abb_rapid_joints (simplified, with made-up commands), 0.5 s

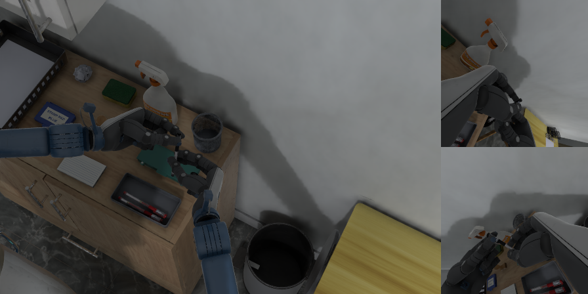R joints 1 36 -25 128 35 -42 105, 609 -55 992, 21 96 -18, 86 -27 -44, 2, tips 21 55 176, 33 78 178, 9 79 178, -14 61 79, -31 59 73. L joints 30 42 -54 127 19 -44 142, 640 -38 1054, 21 -97 -13, -84 -24 49, 0, tips 21 -54 176, 23 -79 177, 9 -64 89, -15 -61 80, -31 -59 72. Torso joints 455. Camera 110 -457 2382, 38 21 -90, 48 -88 0
T_ROB_R: MoveAbsJ [0.9,36.4,-24.6,127.8,35.3,-41.9,105.1], v10, fine, tool0;
T_ROB_R: g_MoveTo 1.9;
T_ROB_R: Set_thumb [21.5,55.0,176.1];
T_ROB_R: Set_index [33.2,77.9,177.9];
T_ROB_R: Set_middle [8.7,78.5,177.5];
T_ROB_R: Set_ring [-14.0,60.9,79.5];
T_ROB_R: Set_little [-31.3,59.1,72.5];
T_ROB_L: MoveAbsJ [29.5,41.6,-53.5,127.0,19.5,-43.9,142.0], v10, fine, tool0;
T_ROB_L: g_MoveTo 0.0;
T_ROB_L: Set_thumb [21.2,-54.5,175.7];
T_ROB_L: Set_index [22.9,-79.4,177.4];
T_ROB_L: Set_middle [9.3,-63.6,88.7];
T_ROB_L: Set_ring [-14.8,-60.8,79.9];
T_ROB_L: Set_little [-31.3,-59.1,72.5];
Set_torso [455.0];

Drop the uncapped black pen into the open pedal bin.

T_ROB_R: g_MoveTo 0.0;
T_ROB_R: Set_thumb [25.7,90.1,160.4];
T_ROB_R: Set_index [29.6,60.2,170.1];
T_ROB_R: Set_middle [7.5,61.5,168.6];
T_ROB_R: Set_ring [-14.2,61.2,79.0];
T_ROB_R: Set_little [-30.8,59.1,72.5];
T_ROB_L: MoveAbsJ [30.2,41.6,-53.3,127.0,20.3,-44.3,141.9], v20, fine, tool0;
T_ROB_L: Set_thumb [28.6,-88.4,160.8];
T_ROB_L: Set_index [29.3,-46.7,162.5];
T_ROB_L: Set_middle [9.0,-63.6,89.5];
T_ROB_L: Set_ring [-14.4,-60.7,79.6];
T_ROB_L: Set_little [-30.4,-58.7,72.4];
